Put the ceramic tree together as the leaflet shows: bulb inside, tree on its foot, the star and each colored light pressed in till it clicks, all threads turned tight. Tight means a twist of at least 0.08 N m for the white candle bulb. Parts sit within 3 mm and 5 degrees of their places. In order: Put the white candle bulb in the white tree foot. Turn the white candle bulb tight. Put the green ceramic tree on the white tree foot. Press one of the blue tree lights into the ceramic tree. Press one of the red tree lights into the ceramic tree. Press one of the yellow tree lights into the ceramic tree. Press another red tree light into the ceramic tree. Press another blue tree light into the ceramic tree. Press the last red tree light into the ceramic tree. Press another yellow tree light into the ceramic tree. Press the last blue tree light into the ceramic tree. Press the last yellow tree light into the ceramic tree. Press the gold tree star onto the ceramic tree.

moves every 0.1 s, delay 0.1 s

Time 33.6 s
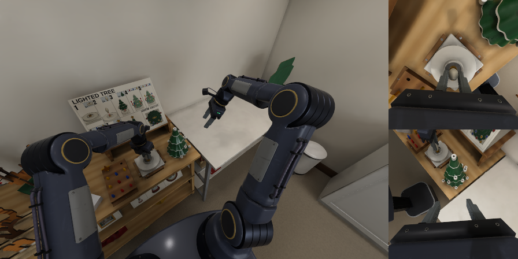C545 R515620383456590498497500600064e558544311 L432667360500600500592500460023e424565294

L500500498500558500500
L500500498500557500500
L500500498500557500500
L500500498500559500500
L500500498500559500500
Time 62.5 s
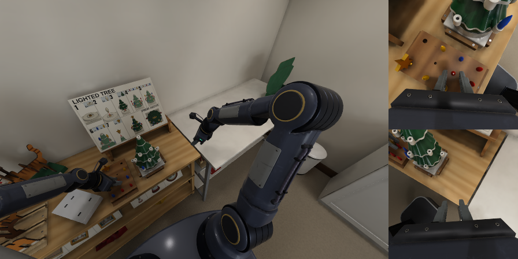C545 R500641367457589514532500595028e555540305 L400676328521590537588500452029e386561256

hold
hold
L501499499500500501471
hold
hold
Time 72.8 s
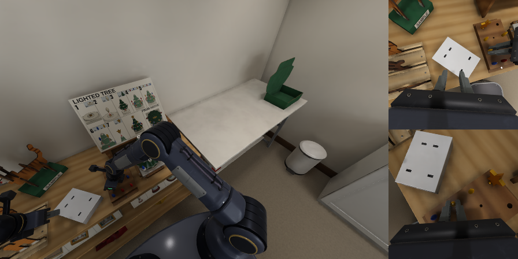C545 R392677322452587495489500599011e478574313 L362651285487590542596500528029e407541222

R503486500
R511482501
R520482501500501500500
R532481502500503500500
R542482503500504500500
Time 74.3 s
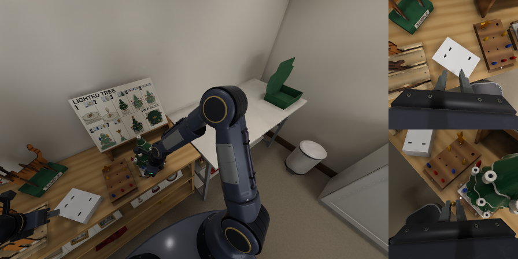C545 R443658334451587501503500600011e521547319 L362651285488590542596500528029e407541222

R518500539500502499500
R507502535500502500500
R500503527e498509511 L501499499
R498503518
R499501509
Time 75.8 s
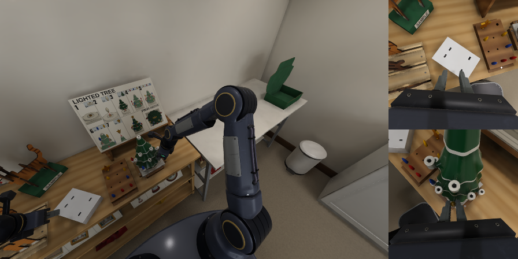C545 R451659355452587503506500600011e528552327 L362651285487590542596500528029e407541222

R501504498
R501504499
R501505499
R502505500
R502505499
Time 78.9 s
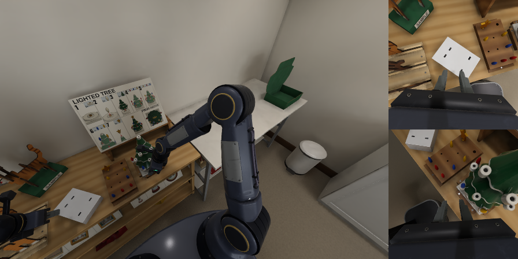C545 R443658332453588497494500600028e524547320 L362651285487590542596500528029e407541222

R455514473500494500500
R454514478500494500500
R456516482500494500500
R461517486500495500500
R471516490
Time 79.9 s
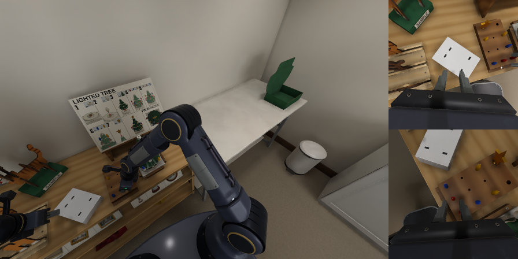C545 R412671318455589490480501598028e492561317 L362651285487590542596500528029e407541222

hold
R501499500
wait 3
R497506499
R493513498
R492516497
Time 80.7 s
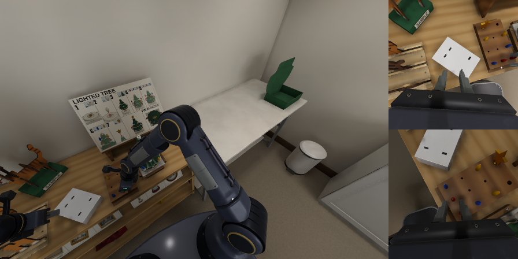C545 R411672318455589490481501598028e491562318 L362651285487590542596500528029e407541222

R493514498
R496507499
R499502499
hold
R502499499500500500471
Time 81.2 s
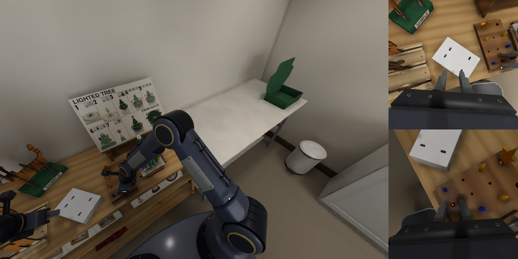C545 R408677317455589490481501598028e487567318 L362651285487590542596500528029e407541222

R501499500
R501499500
hold
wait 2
R501498500
R501492500
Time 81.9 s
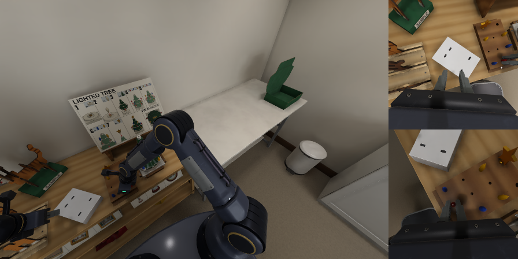C545 R409677317455589490481501598011e487567318 L362651285487590542596500528029e407541222

R502485500
R509480500500499500500
R519478501500498500500
R531478505500496500500
R541479508500495500500
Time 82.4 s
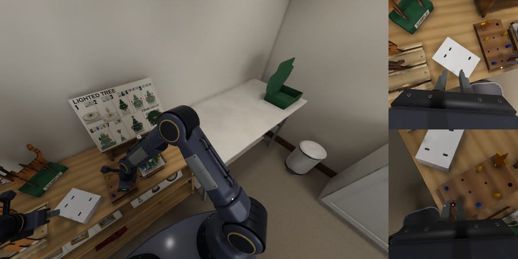C545 R412670317455589490479501598011e492561318 L362651285487590542596500528029e407541222

R547484511500495500500
R551489514500495500500e544488514
R551493518500494500500e545493516
R547495522499494500500e544498517
R545495527499494500500e544502516
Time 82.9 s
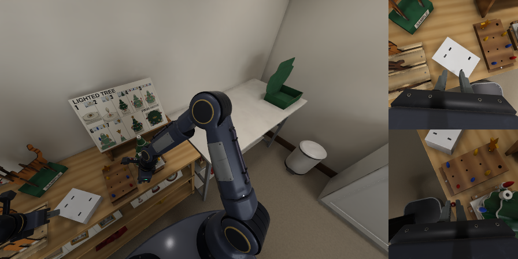C545 R435663324456589486470500596011e515554325 L362651285488590542596500528029e407541222

R543495532500494500500
R539495535500494500500
R534494539500493500500
R527494544500493500500
R520494547500493500500
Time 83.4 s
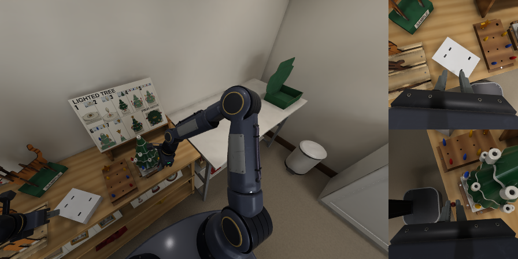C545 R456660341457588481460500592011e535556332 L362651285487590542596500528029e407541222

R507495549500493500500
R495496549500493500500
R485497546500493500500
R478498540501493500500
R473500530501494500500
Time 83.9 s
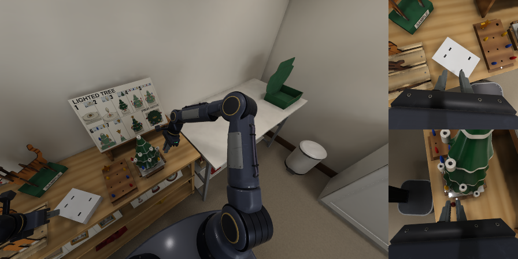C545 R458658366460588475448501585011e536567340 L362651285487590542596500528029e407541222

R472501518501495500500
R477502509500497500500
R483501503500498500500
R491501501
hold
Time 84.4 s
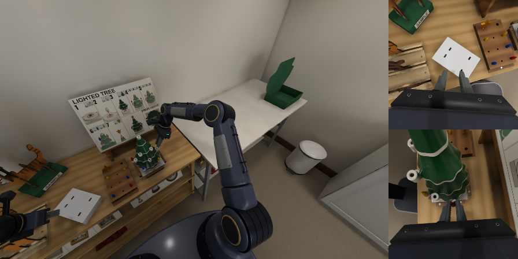C545 R445659376463589472441501581011e523577345 L362651285487590542596500528029e407541222

hold
hold
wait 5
R500500499
R500501499
R501503498
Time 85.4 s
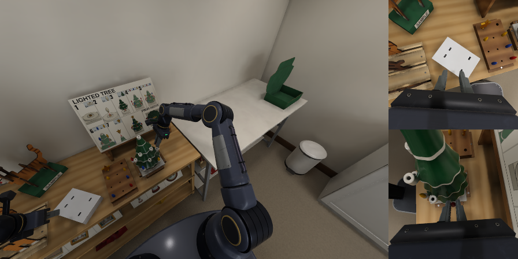C545 R444659376463589472441501581011e522578345 L362651285487590542596500528029e407541222

R501505499
R501506499
R501505499
R501505499
R501506499
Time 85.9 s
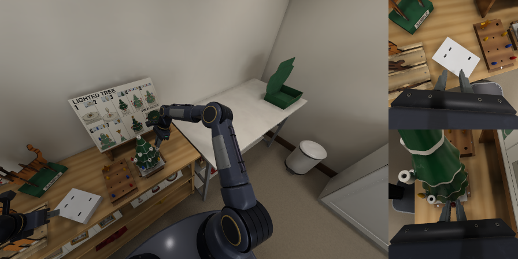C545 R444661376463588472441501581011e522579346 L362651285487590542596500528029e407541222

R501507499
R501508499
R501508499
R501507499
R501504499
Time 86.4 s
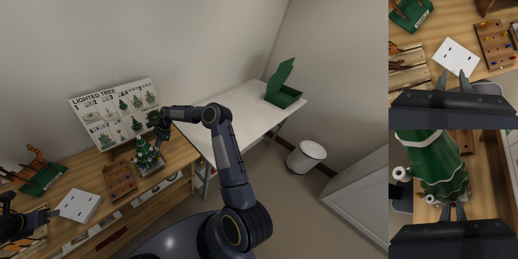C545 R444663376463588472441501581011e522580347 L362651285487590542596500528029e407541222

hold
hold
R501502499
R501501499500500500514
hold
hold
R501500499
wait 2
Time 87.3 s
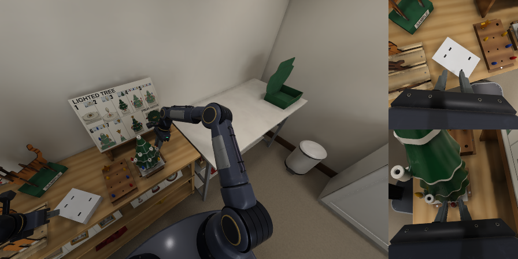C545 R444664376463588471441501581025e522580347 L362651285487590542596500528029e407541222

R501498500
R504493502
R508486503
R514481500501501500500
R520481493500502500503
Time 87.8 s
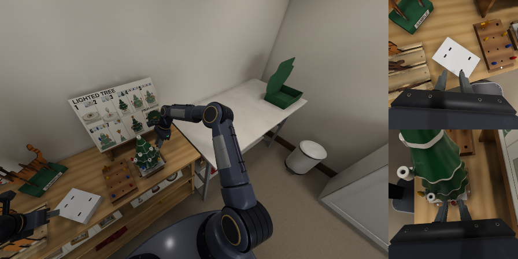C545 R446660376463588472441501581025e524577345 L362651285487590542596500528029e407541222

R527484479500504500500
R529491466500505500500
R526496456500505500500
R518500451500506500500
R507503448499506500500
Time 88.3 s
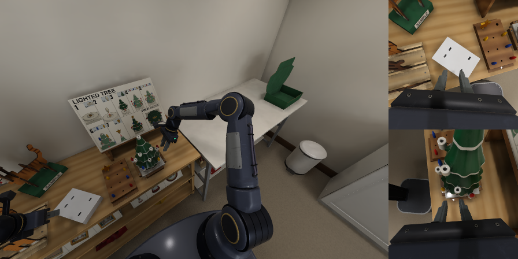C545 R458655364461588475447500585028e536564339 L362651285487590542596500528029e407541222

R496504449499506500500
R484507451499506500500
R475509454500505500500
R468510458500505501500
R463510463500505501500
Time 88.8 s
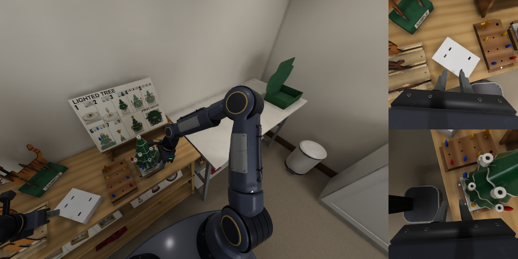C545 R454658339458588479456501590028e535556331 L362651285487590542596500528029e407541222

R460509467500505500500
R458508471500505500500
R455508475500504501500
R453509478500504501500
R452509480500504500500
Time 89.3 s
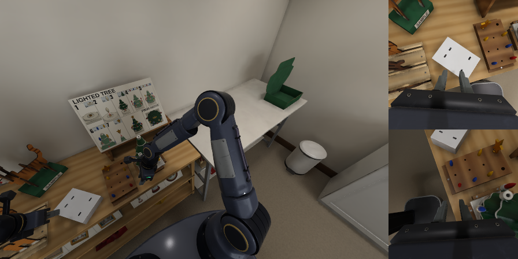C545 R432663322456588483465501594028e513556327 L362651285487590542596500528029e407541222

R452509481500504500500e453511480
R456510483500503501500e457513480
R462510486500503501500e465514483
R473508490e475512489
R482505493e484509493
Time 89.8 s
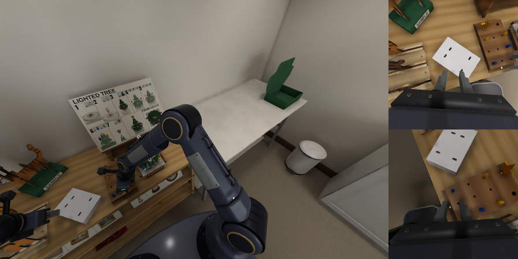C545 R408669313455588485471501596028e491562318 L362651285487590542596500528029e407541222

R492502497501501501500e492505497
hold
hold
hold
hold
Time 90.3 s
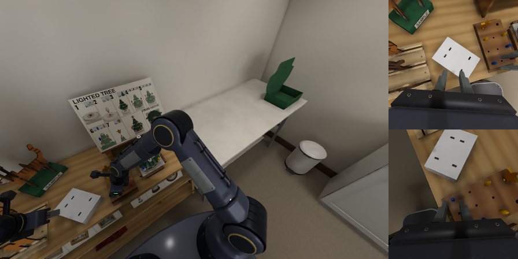C545 R403671312454588486472500596028e487565316 L362651285487590542596500528029e407541222

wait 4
R498506498
R494513497
R493516496
R494514497500500500500
R497509498
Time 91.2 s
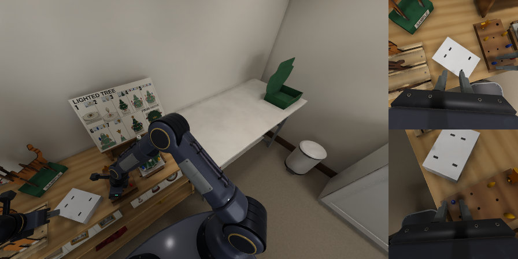C545 R401675311454588486472500596028e484568316 L362651285487590542596500528029e407541222

hold
hold
R502498500500500500472
R501499500
R501499500
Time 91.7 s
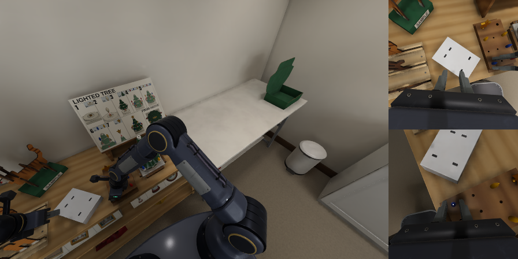C545 R400677310454588486472501596028e482570316 L362651285487590542596500528029e407541222

hold
hold
hold
R501498500
R501492500
R503486500
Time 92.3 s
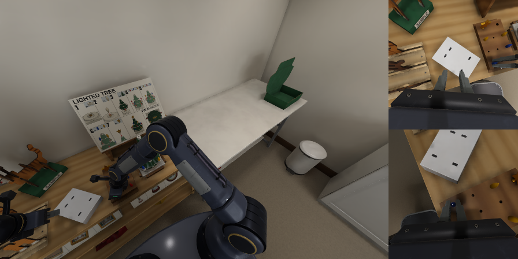C545 R400677310455588486472501596011e482570316 L362651285487590542596500528029e407541222

R510482502
R520482506
R532482511
R542482514
R547482516
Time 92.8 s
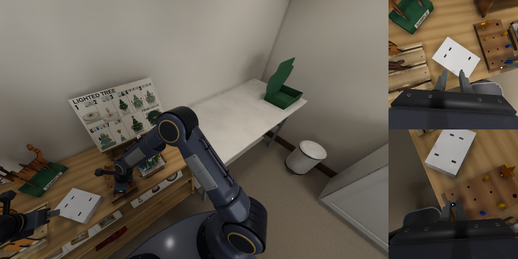C545 R409668314454588486472500596011e490563317 L362651285488590542596500528029e407541222

R548483518
R548485519
R547485521
R545485524
R543484528
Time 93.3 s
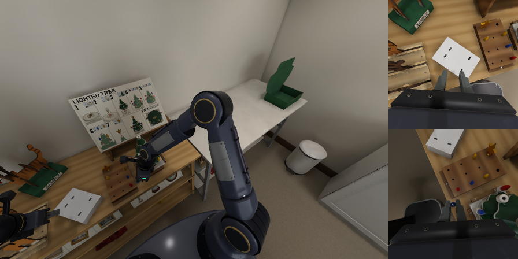C545 R434660324454588486472500596011e513554324 L362651285488590542596500528029e407541222

R539484531
R535484535
R529483540e529499503
R523484544e520502504
R513485545
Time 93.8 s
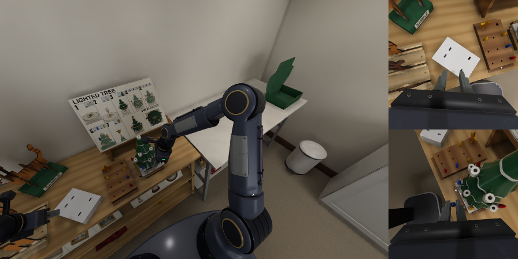C545 R451651343454588486472501596011e534551326 L362651285487590542596500528029e407541222

R505486546
R494490539
R487495530
R484498520
R487499513
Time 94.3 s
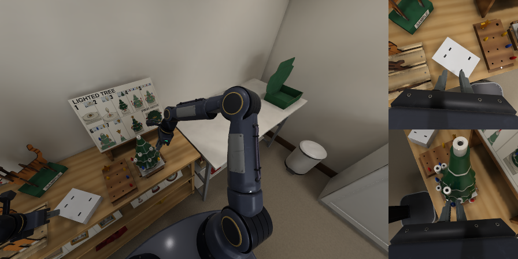C545 R450647363455588486471501596011e534556332 L362651285487590542596500528029e407541222

R493499506
hold
hold
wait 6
R501501499
R502503499
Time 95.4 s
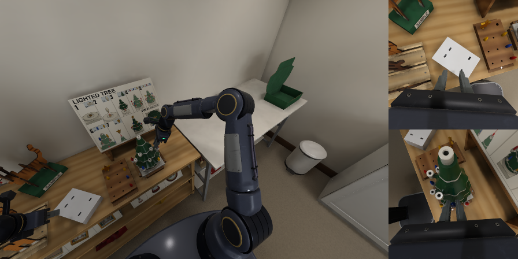C545 R447647365454588486472501596011e531558333 L362651285487590542596500528029e407541222

R502504499
R501505500
R501505500
R501505500
R501505499
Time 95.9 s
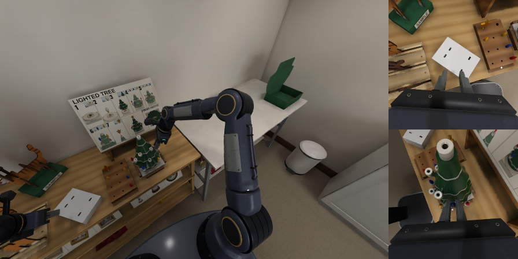C545 R447649365454588486472501596011e531559334 L362651285487590542596500528029e407541222

R501506499
R501507499
R501508499
R501509499
hold
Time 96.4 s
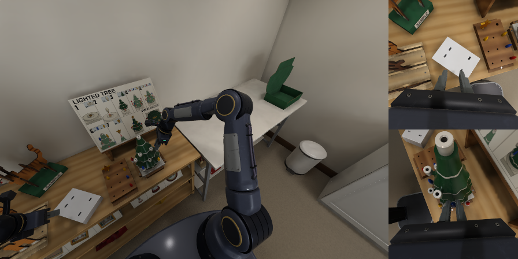C545 R447651365454588486472500596011e530560335 L362651285487590542596500528029e407541222

hold
R501503499
R501502499500500500514
R501501499
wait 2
R502498499
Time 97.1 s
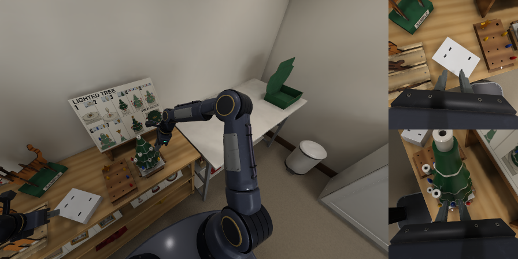C545 R447652365454588486472500596025e531561335 L362651285487590542596500528029e407541222

R505492500
R509485501500501500500
R515481496500504500500
R520481488500507500503
R521489477500512500500
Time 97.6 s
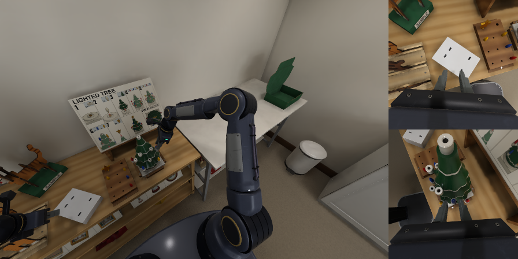C545 R451647365454588487474501597025e534557333 L362651285487590542596500528029e407541222

R518500468500516499500
R512509463500519499500
R505513462500519499500
R496515462500519500500
R489515463500519500500
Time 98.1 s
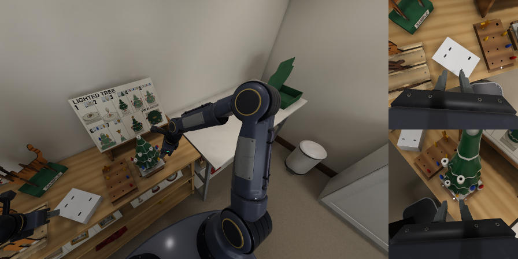C545 R458648349453588501503500600028e538546319 L362651285487590542596500528029e407541222

R481516466500519499500
R474516468500519499500
R467518470500519500500
R463518473501519500500
R459519477501519500500
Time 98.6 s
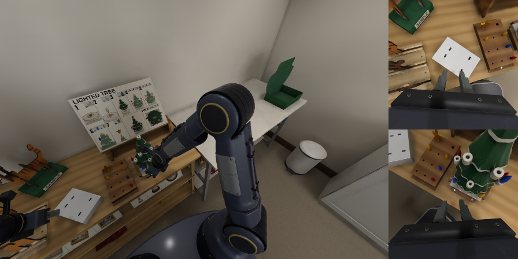C545 R446657332456588517537501593028e513541303 L362651285487590542596500528029e407541222

R456519480500518500500
R459520484500517500500
R464519487500515500500
R473515491500511500500
R482510495500507500500
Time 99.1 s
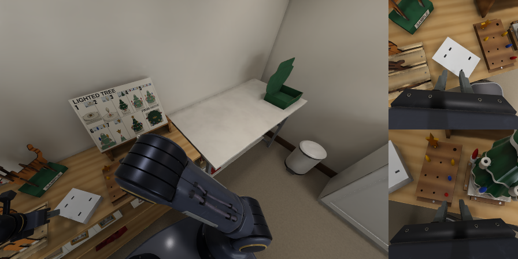C545 R425668323465589530564500577028e483552277 L362651285487590542596500528029e407541223

R493505498
hold
hold
hold
hold
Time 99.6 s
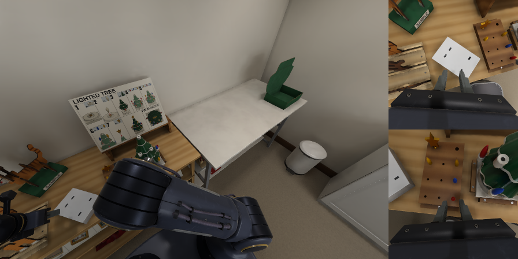C545 R420671322467589532569500573028e477557272 L362651285487590542596500528029e407541223

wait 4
R498506502500501500500
R495513505
R495517506
R496515505
R498509502
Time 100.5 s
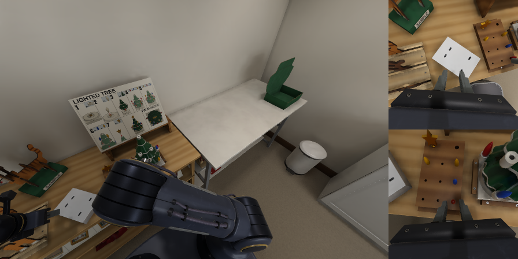C545 R418675323467589532569500572028e474560274 L362651285487590542596500528029e407541223

hold
hold
R501499500500500500471
hold
hold
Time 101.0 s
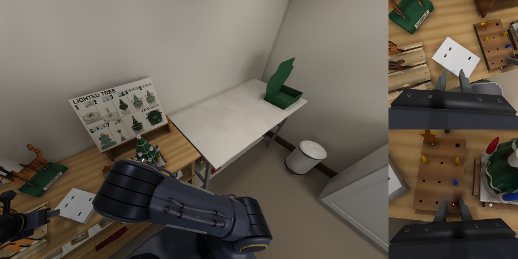C545 R418678324467589532569500572028e472562275 L362651285487590542596500528029e407541223

hold
hold
hold
R501498500
R501492500
R502486500
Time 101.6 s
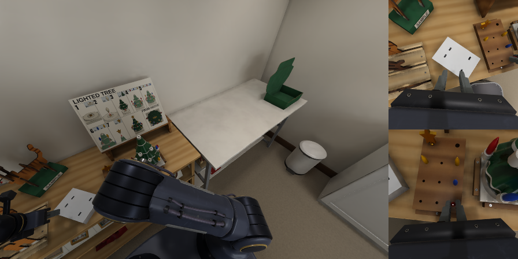C545 R418677324467589532569500572011e473562275 L362651285487590542596500528029e407541223

R505480501
R510475504
R518470508
R525466513
R529464517
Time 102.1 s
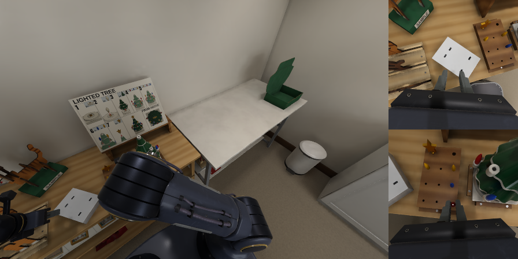C545 R421667326467589532569500572011e480555275 L362651285488590542596500528029e407541223

R530465520e532476508
R530466524e533479510
R529470527e531482514
R525479530e524488518
R519487530e516494520
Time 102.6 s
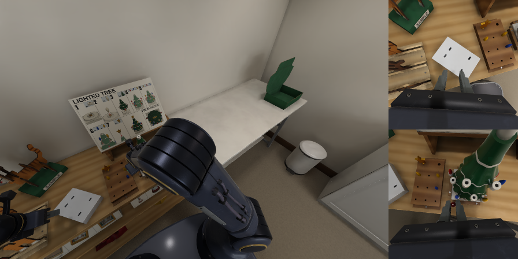C545 R436649337467589532569500572011e497542281 L362651285488590542596500528029e407541223

R512496525e508500518
R506500517e503502514
R503501508e500502508
R501500502e499500502
Re499500500
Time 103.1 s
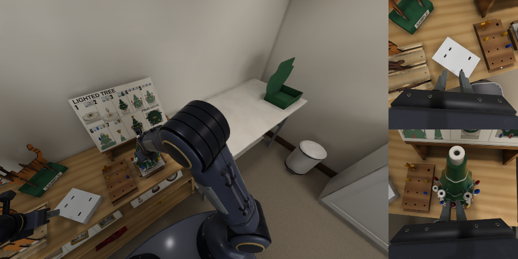C545 R441647348467589532569500572011e502541289 L362651285487590542596500528029e407541222

hold
hold
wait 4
R502500499
R503502499
R503504499
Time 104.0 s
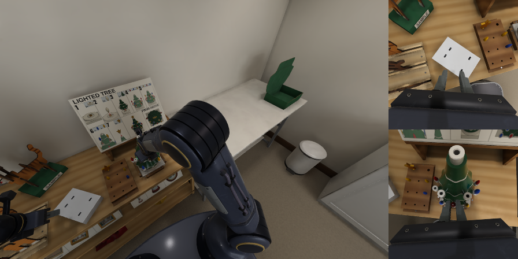C545 R441647348467589532569500572011e501541289 L362651285487590542596500528029e407541222

R502505499
R501505499
R501505499
R502505499
R502506499
